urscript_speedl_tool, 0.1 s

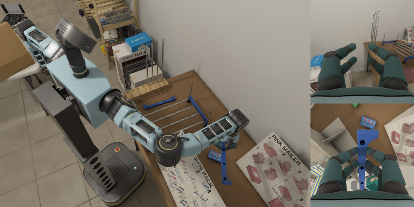R 316 944 450, 0 100 0, 99 0 -13, 12, tips 18 -14 130, 19 14 131, -19 13 131, -19 -14 130. L -501 999 1085, 96 -1 26, 26 1 -96, 26, tips 19 21 131, 19 -21 131, -19 -21 131, -19 21 131. Base. Camera 1273, -1 81 59, 100 1 0

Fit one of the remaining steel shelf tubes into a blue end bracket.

speedl(in_tool([0.003, -0.004, -0.003, 0.00, 0.00, 0.00]), a=5) # right
rq_move(254) # right
set_thumb([0.000, 0.000, 0.000]) # right
set_index([0.000, 0.000, 0.000]) # right
set_middle([0.000, 0.000, 0.000]) # right
set_ring([0.000, 0.000, 0.000]) # right
speedl(in_tool([-0.002, -0.004, -0.003, 0.00, 0.00, 0.00]), a=5) # left
rq_move(196) # left
set_thumb([0.000, 0.000, 0.000]) # left
set_index([0.000, 0.000, 0.000]) # left
set_middle([0.000, 0.000, 0.000]) # left
set_ring([0.000, 0.000, 0.000]) # left
set_base([-0.068, 0.133, -0.54])
